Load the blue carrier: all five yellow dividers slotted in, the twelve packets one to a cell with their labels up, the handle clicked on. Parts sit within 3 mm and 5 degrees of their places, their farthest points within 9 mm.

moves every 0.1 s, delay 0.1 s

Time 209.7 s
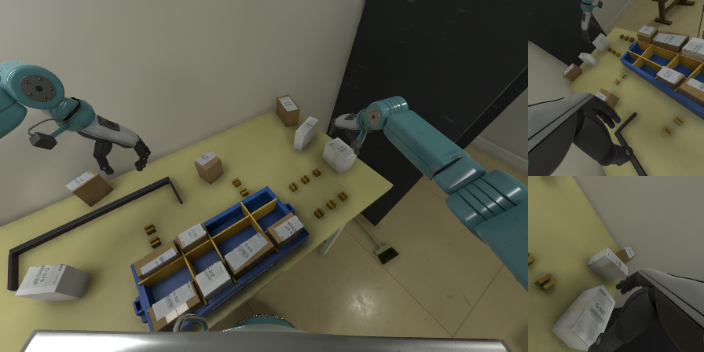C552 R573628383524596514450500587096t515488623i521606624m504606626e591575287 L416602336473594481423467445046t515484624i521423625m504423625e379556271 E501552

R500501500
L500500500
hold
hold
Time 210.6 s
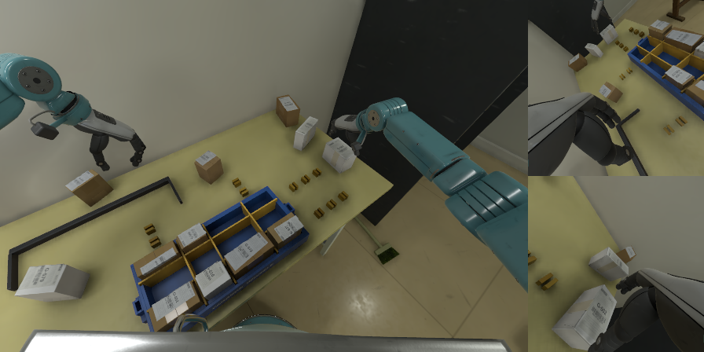C552 R573628383524596514450500587096t515488623i521606624m504606626e592575287 L415601337473594479426466442046t515484624i521423625m504423625e379555271 E501552

R500500500
hold
R500505500
R500513501500499500500
R499519501
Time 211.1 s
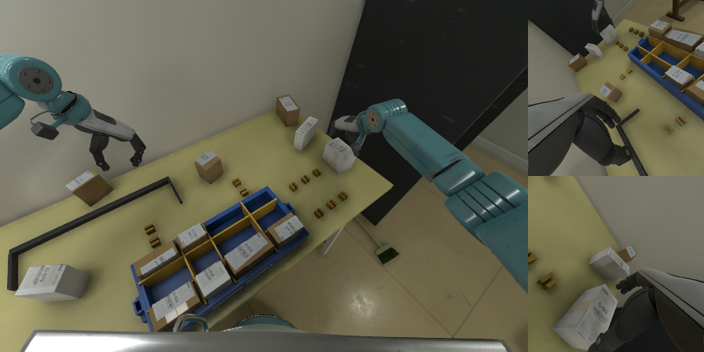C552 R573631383524596514450500587096t515488623i521606624m504606626e590576287 L415601337473594479426466442046t515484624i521423625m504423625e379555271 E501552

R499519501
R500513500
R500506500
hold
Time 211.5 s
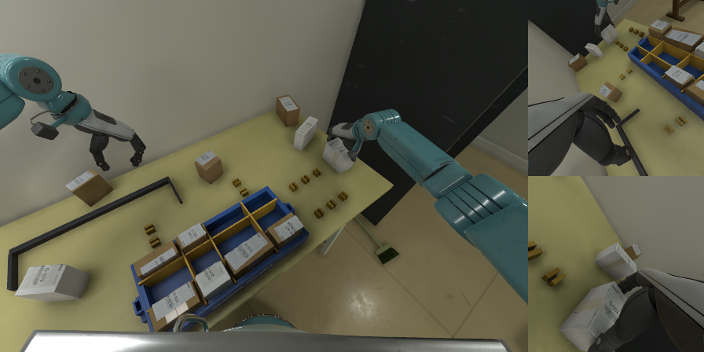C552 R573636383524596514450500586096t515487623i521606624m504606626e588577287 L415601337473594479426466442046t515484624i521423625m504423625e379555271 E501552

hold
hold
Rt500505502m500495500
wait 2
Rt501502501m500501500
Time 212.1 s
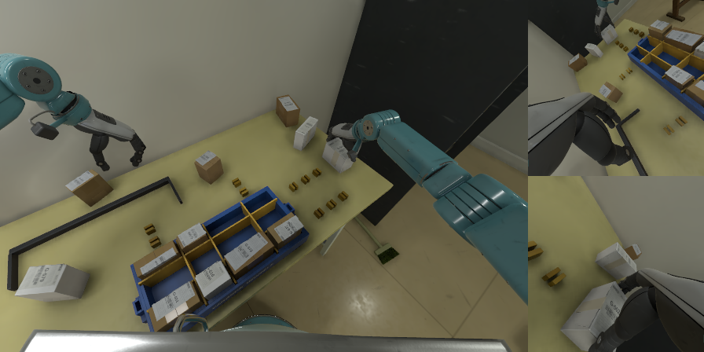C552 R572637383524596514450500586096t514488623i521606624m504603625e588577287 L415601337473594479426466442046t515484624i521423625m504423625e379555272 E501552

Rt501507502i500496501m500499500
Rt501513503i500492502m500496500
Rt501517504i500490503m500494501
hold
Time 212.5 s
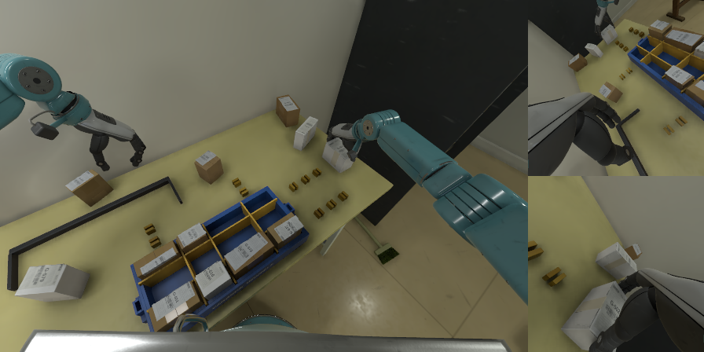C552 R572637383524596514450500586096t514491624i521604625m504602625e588577287 L415601337473594479426466442046t515484624i521423625m504423625e379555272 E501552

R500494500t501518503i500489503m500492500
R500482500t501518503
R496468497500498500500
R488458489500495500500e521490495
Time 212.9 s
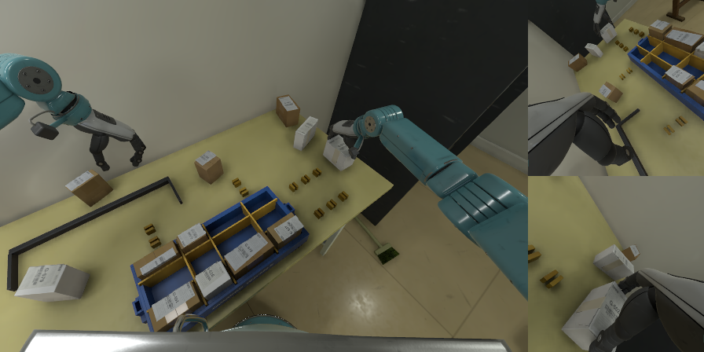C552 R572630382524596514449500586096t515492624i521603625m504601625e591576286 L415601337473594479426466442046t515484624i521423625m504423625e379555271 E501552

R477461479500491500500e522493492
R467474470501488499500e519500489
R461486465501485499500
R459492463500484499500
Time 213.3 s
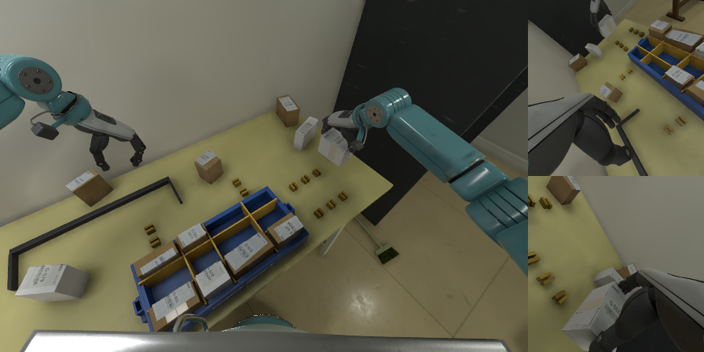C552 R559618371522596519435500576095t515492624i521603625m504601625e599575282 L415601337473594479426466442046t515484624i521423625m504423625e379555271 E501552

R458494462500484499500
R458495461500484500500
R457496461501484500500
R457495462501484500500
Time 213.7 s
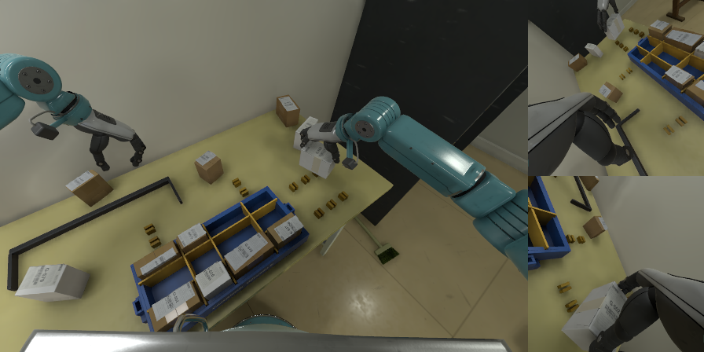C552 R540615355518595526419500559095t515492624i521603625m504601625e601578279 L415601337473594479426466442046t515484624i521423625m504423625e379555271 E501552

R458495462500484499500
R458494463500484499500
R458494463501484500500t499516503
R458495462501484500500
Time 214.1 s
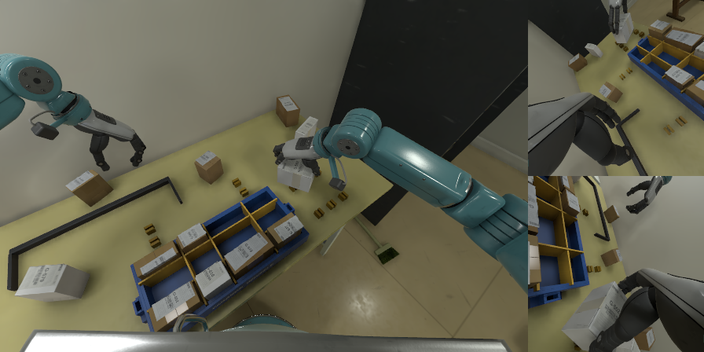C552 R522613339513594531407500538095t515492624i521603625m504601625e597580280 L415601337473594479426466442046t515484624i521423625m504423625e379555271 E501552

R459495462501484500500
R459494463501484500500
R459494463501484500500
R459494463501484500500
